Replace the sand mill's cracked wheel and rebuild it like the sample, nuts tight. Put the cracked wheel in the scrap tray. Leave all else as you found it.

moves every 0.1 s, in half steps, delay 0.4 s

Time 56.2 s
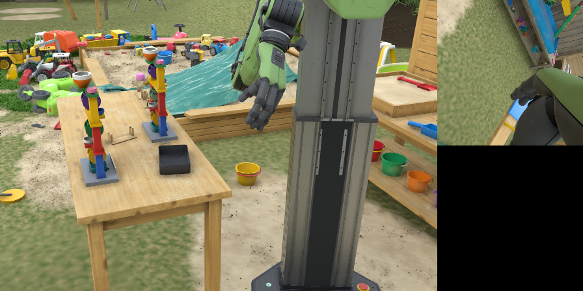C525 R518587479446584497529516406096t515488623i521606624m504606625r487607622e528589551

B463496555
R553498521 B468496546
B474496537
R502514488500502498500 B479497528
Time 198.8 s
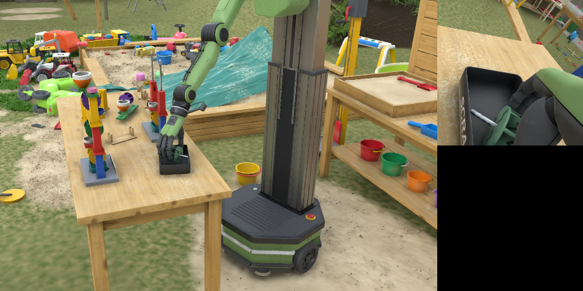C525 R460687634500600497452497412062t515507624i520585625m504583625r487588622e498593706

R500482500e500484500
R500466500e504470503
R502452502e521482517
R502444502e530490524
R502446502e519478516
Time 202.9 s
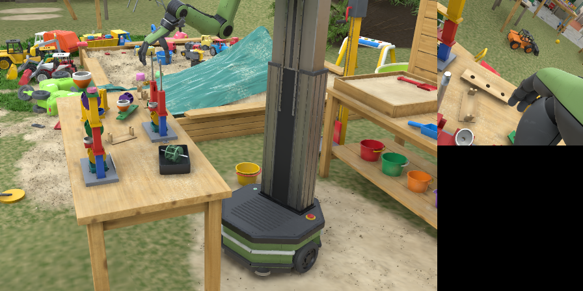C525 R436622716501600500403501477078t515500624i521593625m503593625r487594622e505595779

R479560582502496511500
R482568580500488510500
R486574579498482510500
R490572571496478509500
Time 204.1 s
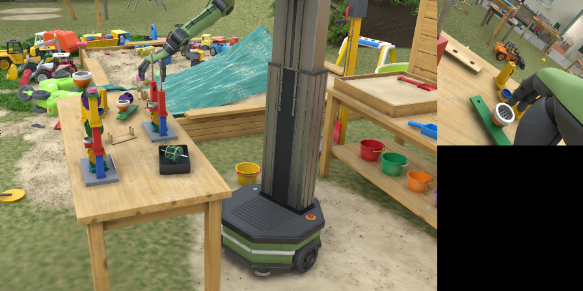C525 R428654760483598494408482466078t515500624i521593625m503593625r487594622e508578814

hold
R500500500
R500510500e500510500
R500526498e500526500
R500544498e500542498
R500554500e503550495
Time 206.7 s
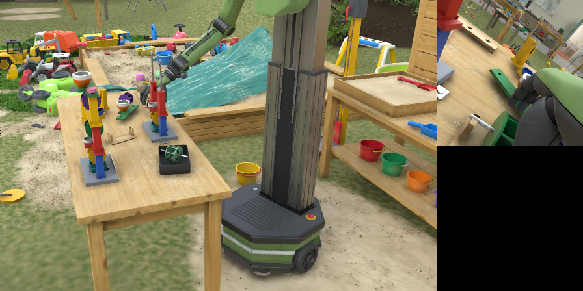C525 R427685760481598491409479464078t515500624i521593625m503593625r487594622e510603806

Rt500509500i500490500m501491500r500492500
Rt500513500i500487500m501488500r500489500
Rt500513500i500487500m500488500r500489500
Rt500511500i500488500m500488500r500488500
Rt500510500i500488500m500488500r500488500
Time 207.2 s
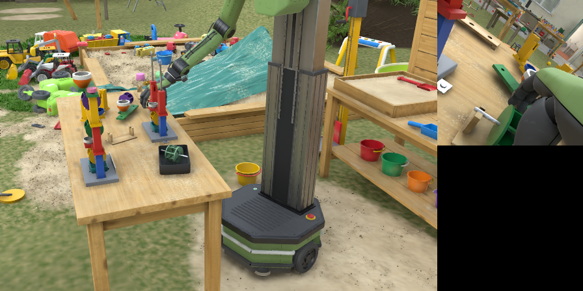C525 R427687760481598491409479464077t515500624i521592625m504593625r487594622e510604806

Rt500498500i500499500m500488500
Rt500504500i500499500m500502500r500498499
Rt500511498i500498499m500503499r500497499
Rt500518498i500493499m500501499r500496499
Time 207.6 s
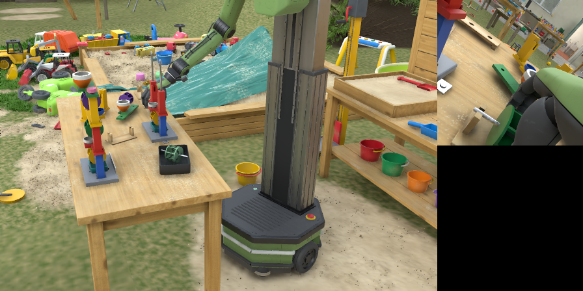C525 R427687760481598491409479464047t515514624i521576625m504577625r487579622e510604806

R500500498m500499499r501497499
Rt500517497i500491498m500495499
Ri500490498m500494499
Ri500489498r500496499
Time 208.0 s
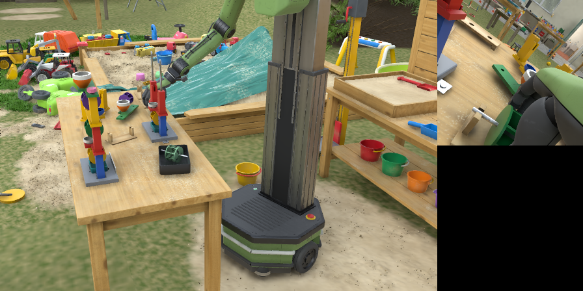C525 R427686760481598492409479464044t516515624i521573625m504574625r487578622e510604806

hold
hold
R500484500
R500468500
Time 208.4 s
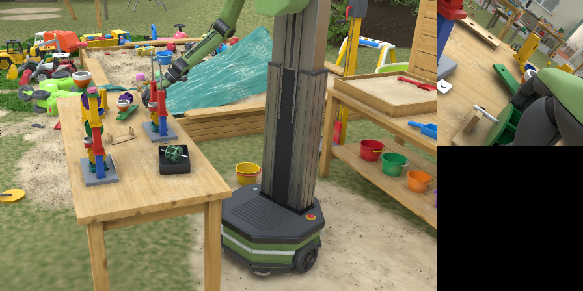C525 R427687760481598491409479464040t516518624i521573625m504574625r488579622e510604806

R500454502
R500450500
R497448495504500501500
R490448488512500500500
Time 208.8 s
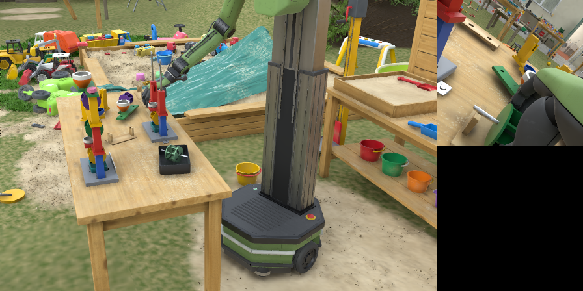C525 R427683760481598491409479464040t516518624i521572625m504574625r487579622e510602808

R478438469520502504500
R463426450521504506500
R455420440517504508500
R454418437513504507500
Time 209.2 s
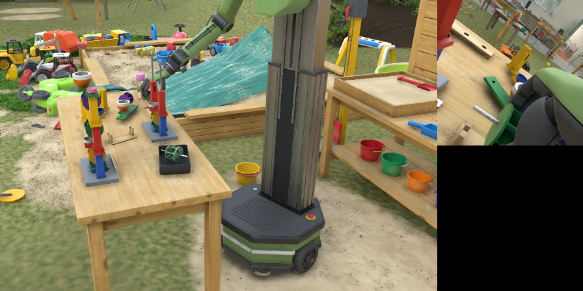C525 R426673759481598495409480463040t516518624i521572625m504574625r487579622e507597814

R453416439509506508500
R455414440505506507500
R457412440500506508500
R459412441499506506500
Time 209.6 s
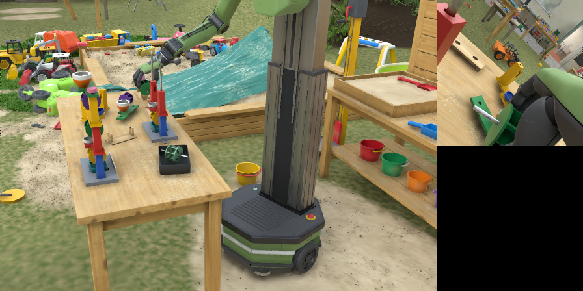C525 R417657748476597508409481463040t516518624i521572625m504574625r487579622e501600807

R467416440497508504500
R475420440494508501500
R492426437493506496500
R507432434493504494500
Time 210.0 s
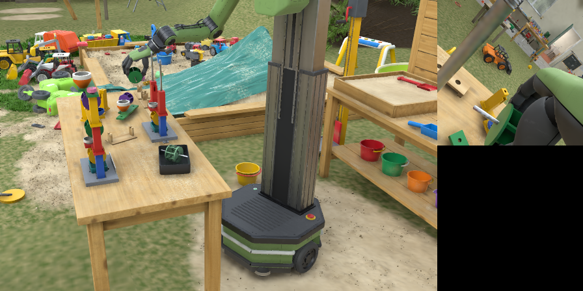C525 R408639736472595511408477467040t516518624i521572625m504574625r487579622e493603795

R528444432496498491500
R546454434497496487500
R562462437497494485500
R571468443497492483500
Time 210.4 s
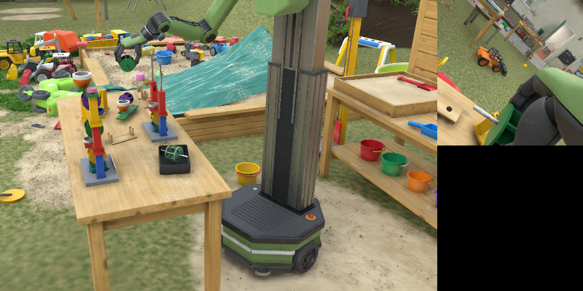C525 R406624723474596507407477472040t516518624i521572625m504574625r487579622e487605781

R575474450500490482500
R575476460500492480500
R573478470502494478500
R570478477502494478500
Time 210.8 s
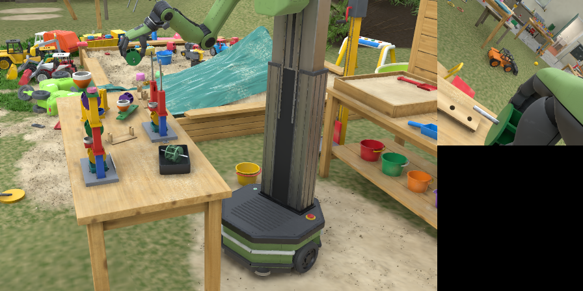C525 R418615710484599504406486469040t516518624i521572625m504574625r487579622e488608767

R552488486504498478500
R530504492506500479500
R513528497507502485500r500497500
R502546498504500491500
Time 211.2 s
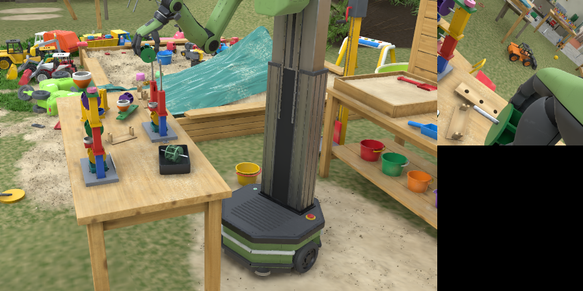C525 R434611704498600505407500464040t516518624i521572625m504574625r487579622e491610755

R500558500501500496500
R500558500
R502558500498500500500
R500558500498500500500
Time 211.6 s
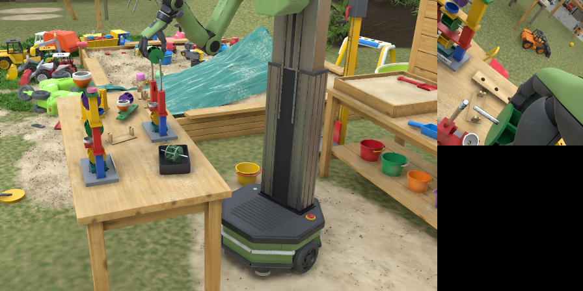C525 R438615703509599509407512465040t516518624i521572625m504574625r487580622e492611752

R500558500498502500500
R500556500496502499500
R500552500
R500544500
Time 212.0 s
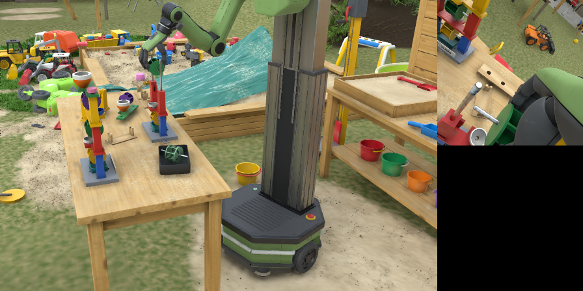C525 R438628703510599508407512464040t516518624i521572625m504574625r487580622e498613756

R500524500
R500508500
hold
hold
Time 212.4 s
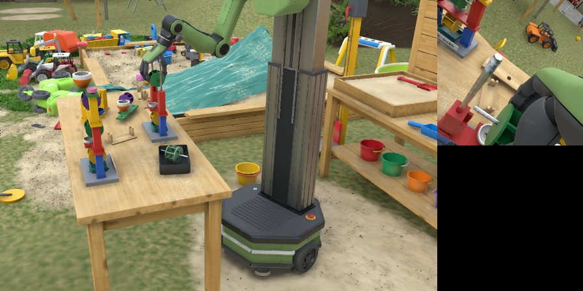C525 R438638703511599506407512465040t516518624i521572625m504574625r487580622e502615759

hold
R502502500497500504500
R502504500495498505500
R504504503494498507500t501516498m500493498
R504502503494498509500
R504506503492498509500
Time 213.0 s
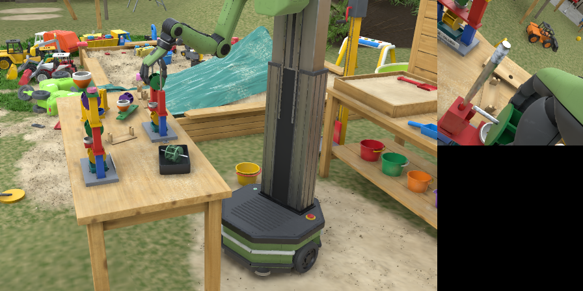C525 R438640703511599506407512465040t516518624i521572625m504574625r487580622e503615760

R502508502493498507500
R502510502495500505500
R502510500
R502512500
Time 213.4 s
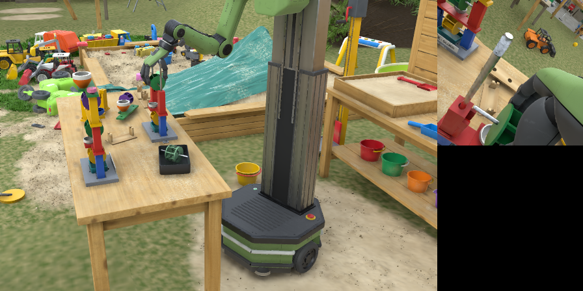C525 R438641703505600502407505463040t516518624i521572625m504574625r487580622e506616763

R500512500
R500512500
R500512500
R500512500
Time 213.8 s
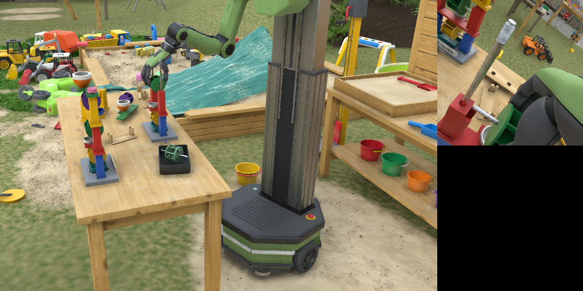C525 R439643704502600499407502463040t516518624i521572625m504574625r487580622e508617766

R500512498500500498500
R500512498
R500510500
R500510500
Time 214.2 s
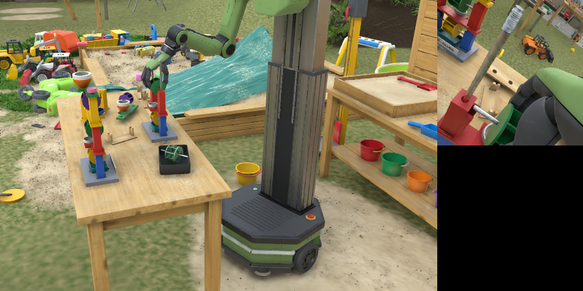C525 R438645704502600499407502463040t516518624i521572625m504574625r487580622e508617766

R500512500
R500512500500500498500
R500512500
R500510500
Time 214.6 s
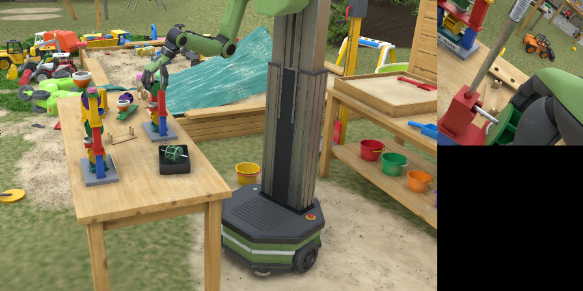C525 R439648704503600499407503463040t516518624i521572625m504574625r487580622e509617766

R500510500
R500512500
R500512500500500498500
R500510500
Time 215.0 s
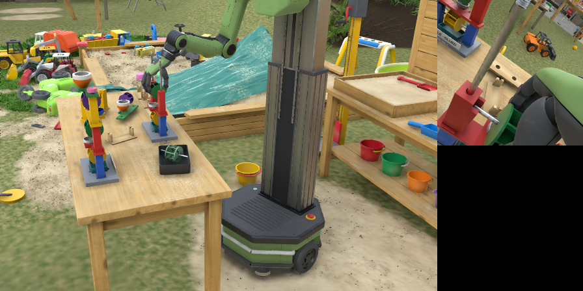C525 R438650703504600499407504463040t516518624i521572625m504574625r487580622e509617766

hold
R500502500
hold
hold
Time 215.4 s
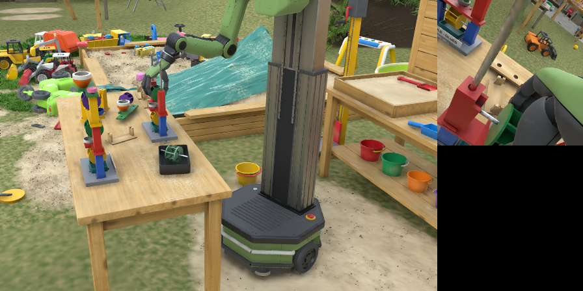C525 R439653704505600499407505463040t516518624i521572625m504574625r487580622e509617765

Rt501511499i500493499m500495499r500498500
Rt500502500i500498500m500499500r500499500
Rt500499500i500501500m500501500r500501500
Rt500498500i500503500m500503500r500503500
Rt500497500i500504500m500504500r500504500
Rt500495500i500507500m500506500r500505500
Rt499486500i500517500m500513500r500512500
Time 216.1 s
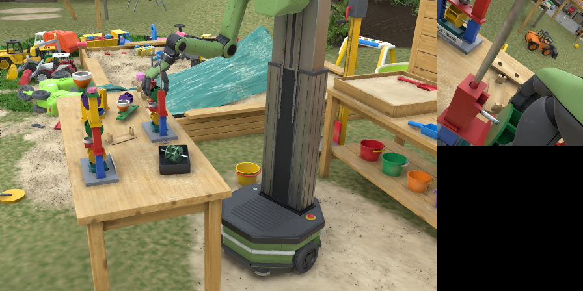C525 R439653704505600499407505463041t516517624i521573626m504574625r487580622e509617765

Rt499486500i500517500m500515500r500513500
Ri500511500r500507499
Rr500501499
hold
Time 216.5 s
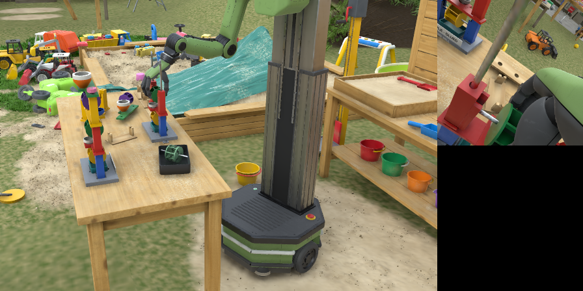C525 R439653704505600499407505463049t516514624i521577626m504579625r487584622e509617765

hold
hold
hold
R500484500502500500500
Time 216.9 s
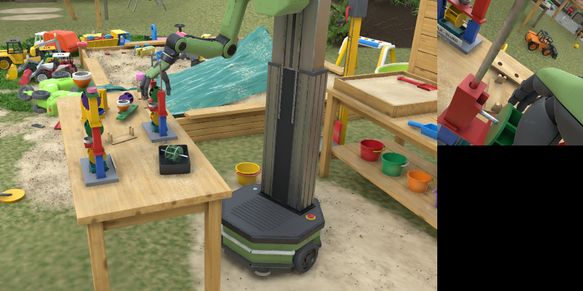C525 R439653704505600499407505463078t515500624i521594626m504593625r487594621e509617765

R500468500
R500454498
R502450498502500500500
R500446500504500501500
R500446500
R500446498502500500500
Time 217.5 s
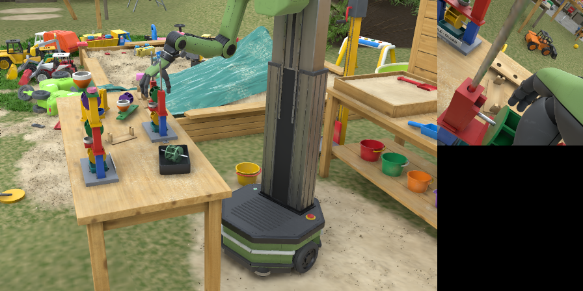C525 R438649704505600500407505463078t515500624i521594626m504593625r487594621e508617765

R500448498502500500500
R500446500
R500448500504500501500
R500448500
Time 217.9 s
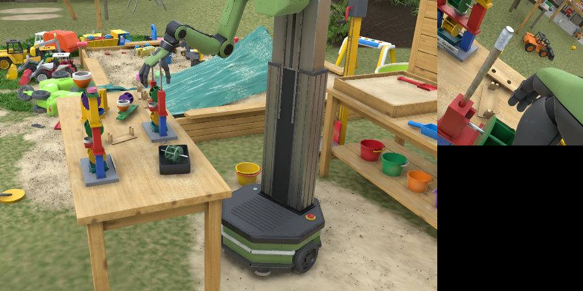C525 R439638704504600502407505463078t515500624i521594626m504593625r487594621e505616763

R500454500
R500470500
hold
R500498500500498500500
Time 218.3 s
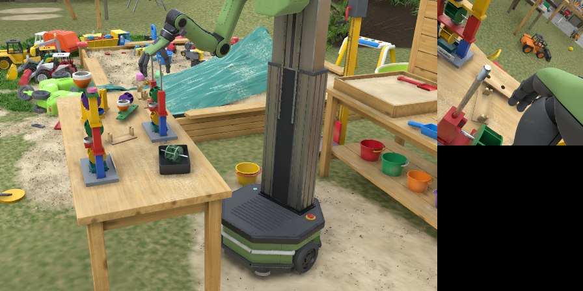C525 R439628704504600503407505463078t515500624i521594626m504593625r487594621e501615760

hold
R500500500500500500500
R498502500t500503500i500497500m500497500r500497500
R490502500500504498500t500504500i500499500m500499500
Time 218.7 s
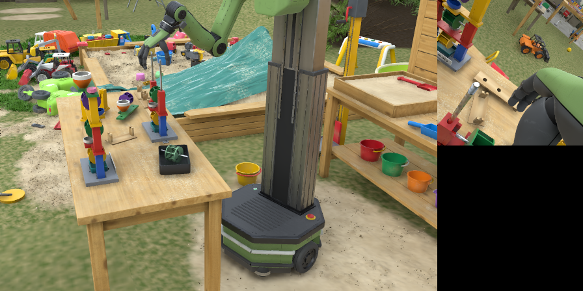C525 R439622704503600504407505463078t515500624i521594626m504593625r487594621e498614758

R477502503501510496500t500510501i500497500m500497500
R455500509503516496500t500502500i500501500m500499500
R432498515504520499500t500498500i500499500
R414496523505522503500
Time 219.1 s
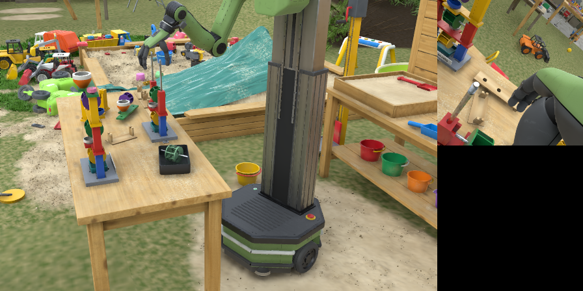C525 R438622704504600504407505464074t515502624i521592626m504592625r487592621e498613758

R402494531505524505500
R400492539505524505500
R401490543505522505500
R405490548505522507500
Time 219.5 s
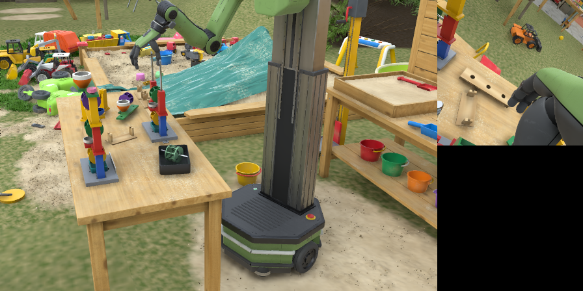C525 R425622706505600506403507477072t515504625i521591626m504591625r487591621e488609757

R406488552503522507500
R409488557503522507500
R408488561503522507500
R412488564500520508500
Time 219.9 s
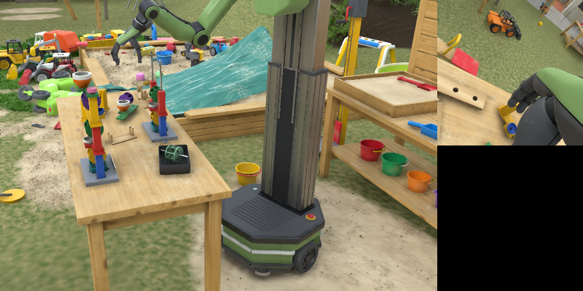C525 R405620715504600509400504493073t515503625i521591626m504591625r487591621e477601759

R413486564498522508500
R415484566496522507500
R415484566495522505500
R424486562491524502500
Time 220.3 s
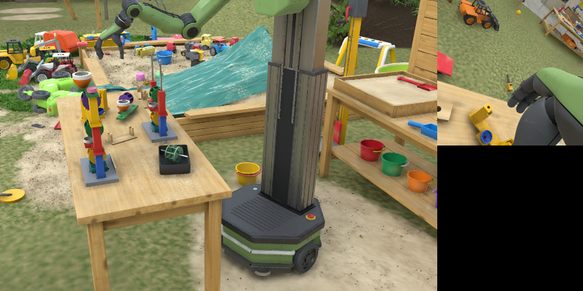C525 R385618727501599510400500509073t515503625i521591626m504591625r487591621e467592761

R438492553490524500500
R463514531492516498500
R485534513496506499500
R500550502498502502500
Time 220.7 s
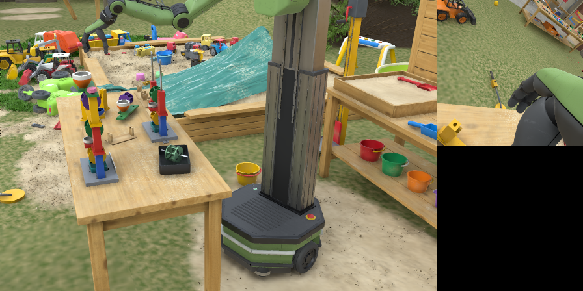C525 R368615740500600506403498526073t515503625i521591626m504591625r487591621e458581761

R502552500498500502500
R502550500498500502500
R500542500498500502500
R502526498
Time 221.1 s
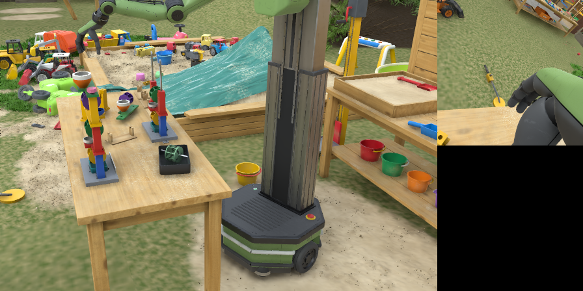C525 R363621744501600502405501533073t515503625i521591626m504591625r487591621e456578760

hold
hold
hold
R500500500
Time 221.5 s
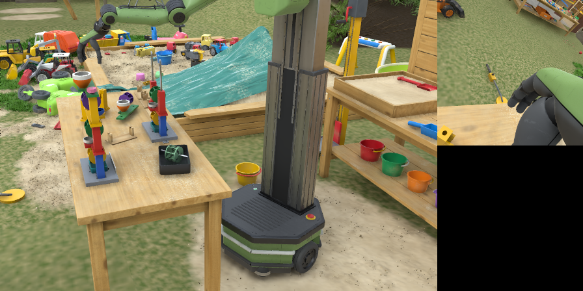C525 R363630744501600500406501533073t515503625i521591626m504591625r487591621e457579759

R500506500
R500516500e498514500
R500526500e498528500
R500538500e498540500
R498544500e498542498
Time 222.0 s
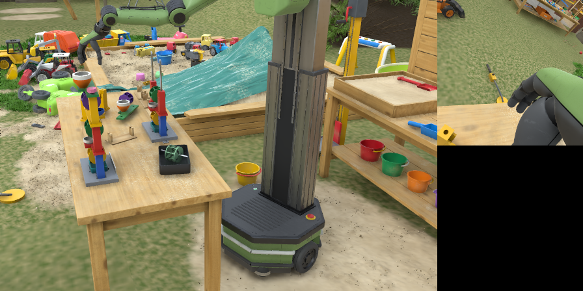C525 R363630744500600500405500533073t515503625i521591626m504591625r487591621e457580759

R500556498e500546498
R500554498e500546498
R500550498e500546498
R500544500e500544500
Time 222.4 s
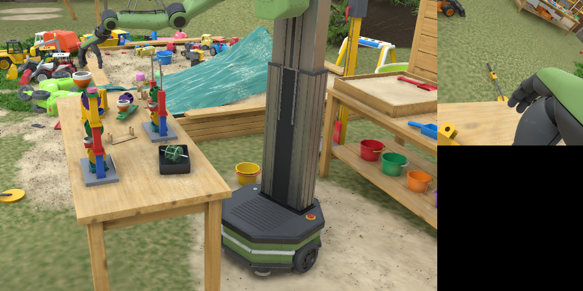C525 R363636744500600500405500533073t515503625i521591626m504591625r487591621e457587759

R500544500e500542500
R500542500e500542500
R500542500e500544500
R500542500e500544500
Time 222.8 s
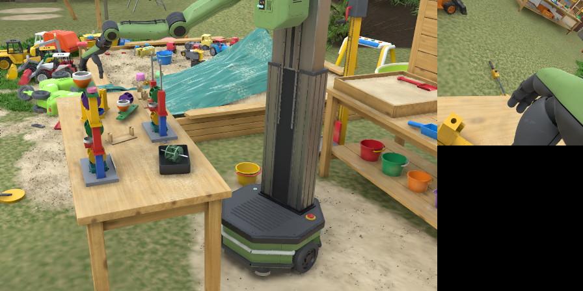C525 R363647744501600500405501532073t515503625i521591626m504591625r487591621e457597759

R500544500e500544500
R500544500e500544500
R500544498e500544500
R500544498e500544500
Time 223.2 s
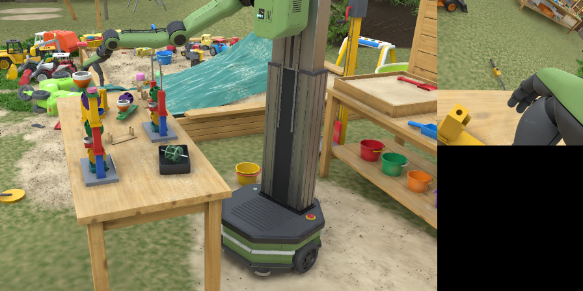C525 R363656744501600500405501533073t515503625i521591626m504591625r487591621e457606759

R500546498e500544498
R500546500e500544500
R500544500e500544500
R500542500e500544500
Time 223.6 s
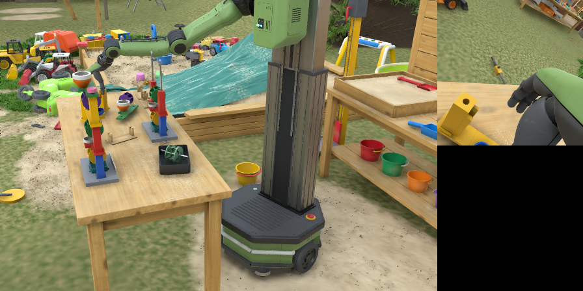C525 R363665744501600500405501533073t515503625i521591626m504591625r487591621e457615759

R500538500e500542500
R500528500e498540502
R500516500e500526500
hold
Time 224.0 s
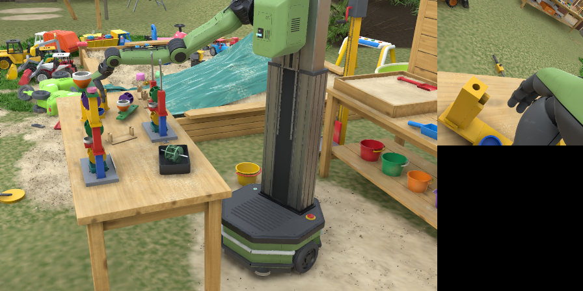C525 R363675744501600500405501533073t515503625i521591626m504591625r487591621e457625759

hold
hold
hold
R500514498498502500500
